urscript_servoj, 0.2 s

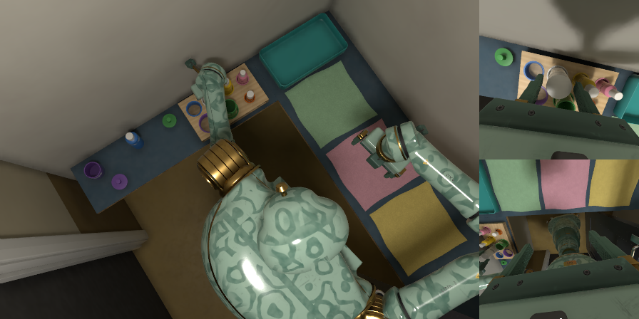R joints 119 12 -100 106 -95 95 -119, 348 5 412, 0 0 -100, 0 -100 0, 110. L joints 3 -1 56 121 120 140 146, 206 524 132, 3 21 -98, 98 -18 -1, 60. Torso joints 447. Base. Camera -31 123 1472, 11 11 -99, 73 -68 1
servoj([2.0827, 0.2145, -1.7490, 1.8572, -1.6508, 1.6572, -2.0793]) # right
rq_move(0) # right
servoj([0.0535, -0.0209, 0.9854, 2.1142, 2.0922, 2.4401, 2.5552]) # left
rq_move(116) # left
set_torso([0.447])
set_base([0.000, 0.000, 0.0000])

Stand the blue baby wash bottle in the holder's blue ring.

servoj([2.0840, 0.2147, -1.7478, 1.8590, -1.6505, 1.6576, -2.0776]) # right
servoj([-0.0334, 0.0669, 0.9625, 2.1832, 2.0418, 2.6578, 2.4718]) # left
